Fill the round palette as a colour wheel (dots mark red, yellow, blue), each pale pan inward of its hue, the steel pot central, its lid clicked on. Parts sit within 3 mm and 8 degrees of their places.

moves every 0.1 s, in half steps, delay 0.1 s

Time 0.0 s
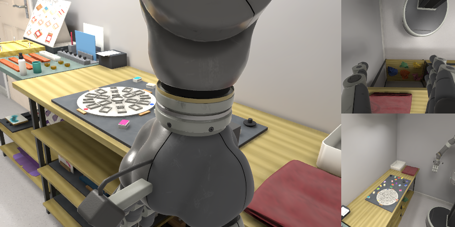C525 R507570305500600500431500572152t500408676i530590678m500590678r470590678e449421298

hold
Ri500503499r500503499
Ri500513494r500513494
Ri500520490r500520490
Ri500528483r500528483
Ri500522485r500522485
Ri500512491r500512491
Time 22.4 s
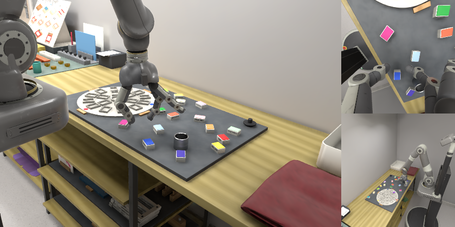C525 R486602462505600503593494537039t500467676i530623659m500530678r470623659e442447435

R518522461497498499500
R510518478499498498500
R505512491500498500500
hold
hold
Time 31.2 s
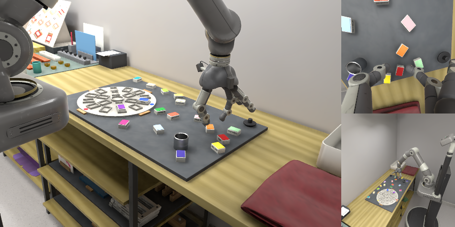C525 R544603468504600506590494543040t500468676i530625657m500530678r470625657e474466441

R531522471500516500500
R516518482500512500500
R508508492
hold
hold
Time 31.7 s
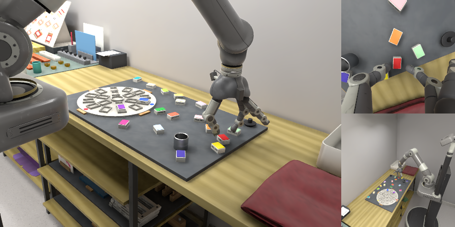C525 R549607463504600506594495535040t500468676i530625657m500530678r470625657e478469441

hold
R498516501t500505500m500496500
R498530501m500490500
R498530501500498500500t500505500m500495500
R500520500t500505500m500495500
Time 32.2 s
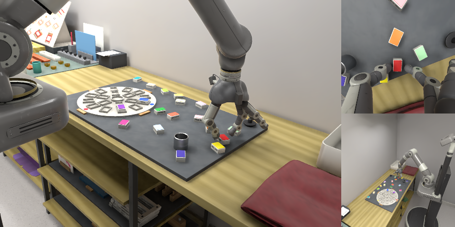C525 R549612463504600506593495535029t500472676i530625657m500524678r470625657e480472441

R499512498t500505500m500497500
Rt500502499i500499501m500496499r500499501
Rt500505498i500496504m500491497r500496504
R500500500t500508497i500493506m500486495r500493506
Rt500509497i500492507m500486495r500492507
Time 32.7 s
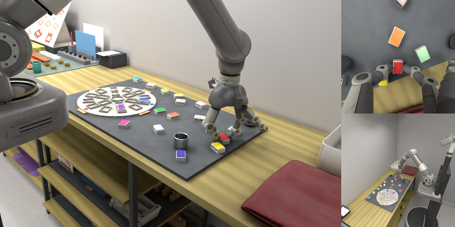C525 R549613463504600506593494536022t500475675i530621660m500520677r470621660e480473441

Ri500490508m500487496r500490508
R500496500t500509497i500493505r500493505
R500486500i500494504r500494504
R498472501500502500500i500496503r500496503
R489462505500506500500i500495503r500495503
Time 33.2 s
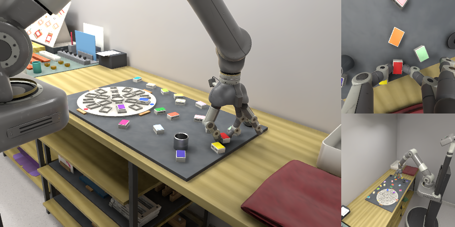C525 R549610463504600506594494535021t500476675i530610669m500520677r470610669e479471441

R476458511500508500500
R459462521500514500500i500498501r500498501
R441470529500520500500i500497501r500497501
R424478536500524500500i500496502r500496502
R414486543500524500500
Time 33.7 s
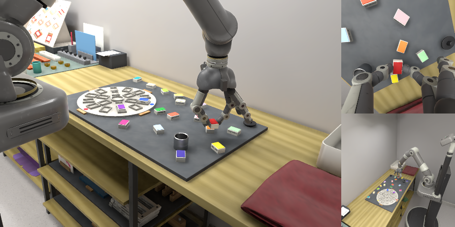C525 R535601470505600506598494520021t500476675i530603672m500520677r470603672e466461444

R407492546498524501500i500495503r500495503
R403496548499526503500
R405500547501526502500
R404500545500524500500
R402500546498524501500
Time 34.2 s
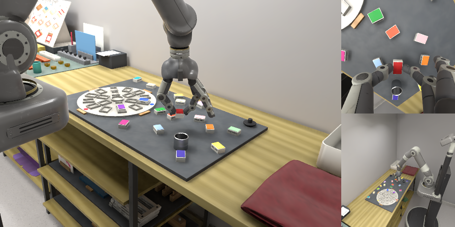C525 R509600482507600504600494495021t500476675i530599675m500520677r470599675e448455450

R403500548499524503500
R405500547501524502500
R404500545500524500500
R403500548498524501500
R404500549498524501500
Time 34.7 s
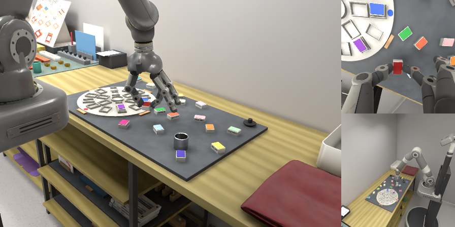C525 R481600496507600502596494472021t500476675i530598675m500520677r470598675e430453455

R405500547501524502500
R406500544501524502500
R404500545500526500500
R405502547500526500500
R407508546500524500500
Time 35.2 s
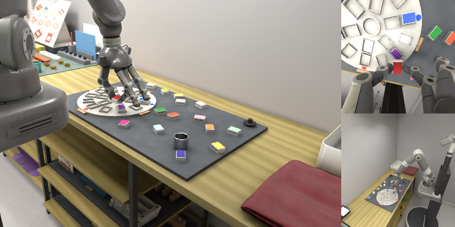C525 R454600509507600500586494449021t500476675i530598675m500520677r470598675e413453459

R414512543501524502500
R427518537501524502500
R442522528500522500500
R462520519500516500500
R478516510501510502500
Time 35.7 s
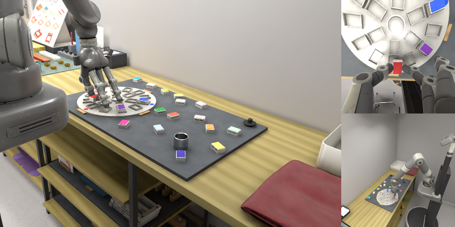C525 R436605517507600498573493432021t500476675i530598675m500520677r470598675e401459465

R491510504
R498502501
hold
hold
R503508501
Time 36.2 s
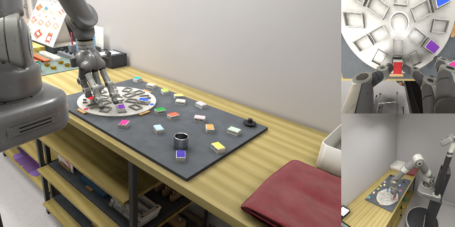C525 R434606518507600499572494431021t500476675i530598675m500520677r470598675e401459466

R503516501500498500500
R503518501
R502516499
R499512498
R500508500
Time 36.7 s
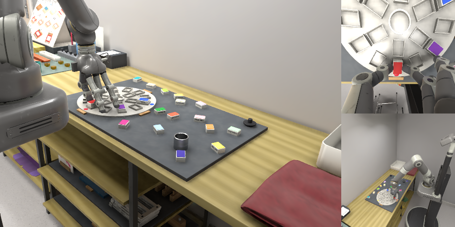C525 R435611518507600499573494432021t500476675i530598675m500520677r470598675e401462469

hold
hold
hold
Rt500504499m500493498
Rt500500499m500499500
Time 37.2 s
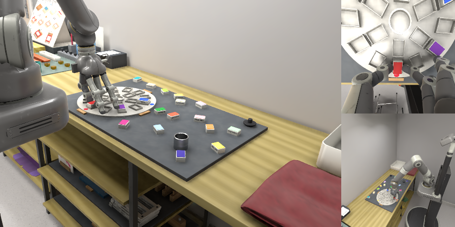C525 R435611518507600499573494432021t500476675i530598675m500520678r470598675e401462469

R499498498t500498500m500501500
Rt500497500m500503500
R500494500t500496500m500504499
R502488499t500494500i500507496m500508500r500507496
R505476496500496500500i500515491r500515491
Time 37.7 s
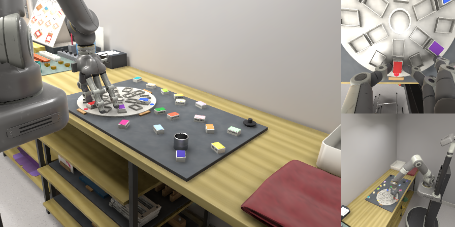C525 R435610518507600499573494431031t500471675i530599675m500525677r470599675e401461468

R512466488500492500500i500515490r500515490
R525464473500486500500i500514490r500514490
R539468459500482500500i500512491r500512491
R553476446500478500500i500510492m500501500r500510492
R561484436500476500500i500507494r500507494
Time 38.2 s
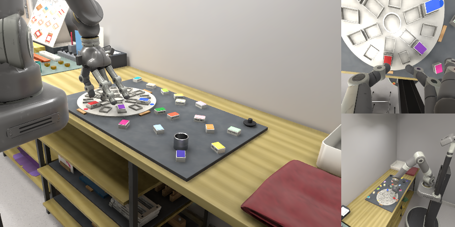C525 R443601509507600500582495443039t500468675i530622660m500529678r470622660e408453458

R564492432500478500500
R564498432499478498500i500504496r500504496
R562506433499476498500
R559514436500478500500
R551520447500478500500i500503497r500503497
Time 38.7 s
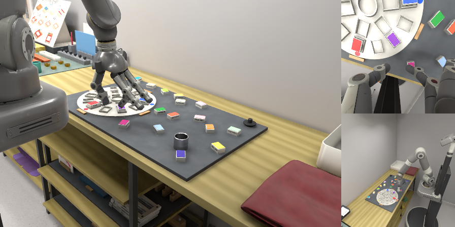C525 R461601490507600502593495463039t500468675i530622660m500530678r470621660e421449450

R540524458499480498500
R526522471497486499500
R515518485498490501500r500503497
R508510494i500503497
hold
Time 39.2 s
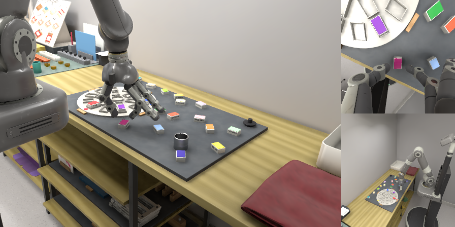C525 R468607483506600502597495475039t500468675i530620661m500530678r470620661e429450451

Rr500503497
Ri500503497
R500502500t500503500i500505495m500496500r500505495
R500516500t500506500m500494500
R500528500501498497500t500502500i500505496m500496499r500505496
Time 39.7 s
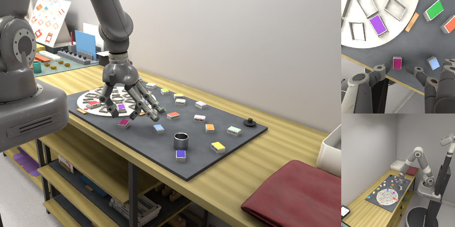C525 R468608483506600502597495475034t500470675i530619662m500527678r470619662e430451452

R500528500t500501500i500506495m500498500r500506495
R499520498500500500500t500504501m500496501
R497512499t500504501m500497501
Rm500496500
R500500500t500501500
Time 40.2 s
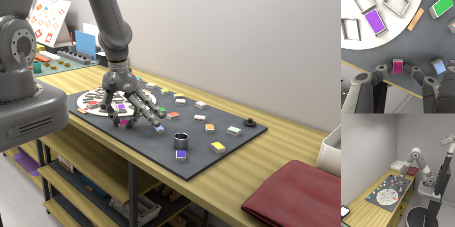C525 R468613483507600502597494476025t500474676i530625657m500523678r470624657e432454456

Rt500505498i500498501m500492497r500499501
Rt500508497i500494505m500486495r500495505
Rt500510497i500493506m500485495r500490508
R500498500i500492506
R500486500i500492506r500492506
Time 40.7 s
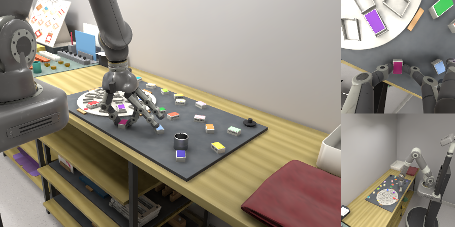C525 R468613483507600503597494476021t500476676i530618663m500520677r470616664e432454456

R499472503i500492506r500492506
R493462510i500492505r500492505
R483460521i500492505r500492505
R470464542i500492505r500493504
R458472558i500492505r500492504
